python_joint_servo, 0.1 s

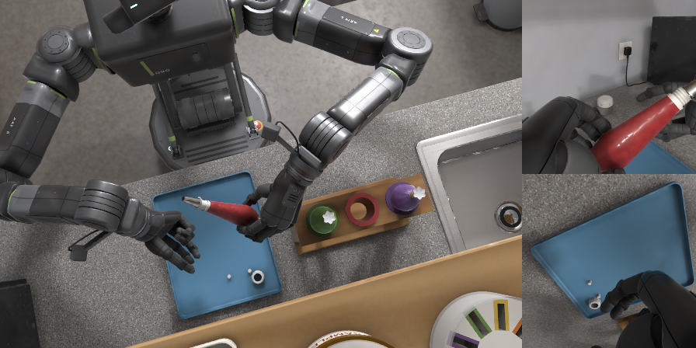R joints 103 35 -64 103 -93 84 43, 557 -61 1085, 80 51 -31, -38 2 -93, 39, tips 15 20 124, 24 74 126, 6 74 126, -10 40 66, -22 39 59. L joints 105 53 -70 110 95 -51 52, 499 69 1111, -3 -65 -76, -92 32 -24, 30, tips 14 -26 124, 21 -73 125, 4 -70 125, -12 -60 124, -27 -60 109. Torso joints 199. Base. Camera 563 91 1913, -17 4 -99, 26 97 -1
right.servo_j([1.799, 0.615, -1.113, 1.791, -1.629, 1.467, 0.756])
right.gripper.move(0.039)
right.move_thumb(0.015, 0.020, 0.124)
right.move_index(0.024, 0.074, 0.126)
right.move_middle(0.006, 0.074, 0.126)
right.move_ring(-0.010, 0.040, 0.066)
right.move_little(-0.022, 0.039, 0.059)
left.servo_j([1.835, 0.921, -1.215, 1.925, 1.655, -0.884, 0.914])
left.gripper.move(0.030)
left.move_thumb(0.014, -0.026, 0.124)
left.move_index(0.021, -0.073, 0.125)
left.move_middle(0.004, -0.070, 0.125)
left.move_ring(-0.012, -0.060, 0.124)
left.move_little(-0.027, -0.060, 0.109)
torso.move(0.199)
base.move(0.000, 0.000, 0.000)

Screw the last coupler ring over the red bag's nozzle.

right.servo_j([1.822, 0.468, -1.122, 1.507, -1.519, 1.550, 1.066])
right.move_thumb(0.016, 0.020, 0.124)
right.move_little(-0.021, 0.039, 0.058)
left.servo_j([1.835, 0.922, -1.214, 1.924, 1.658, -0.885, 0.913])
left.gripper.move(0.015)
left.move_thumb(0.018, -0.064, 0.108)
left.move_index(0.020, -0.054, 0.120)
left.move_middle(0.004, -0.056, 0.120)
left.move_ring(-0.012, -0.055, 0.122)
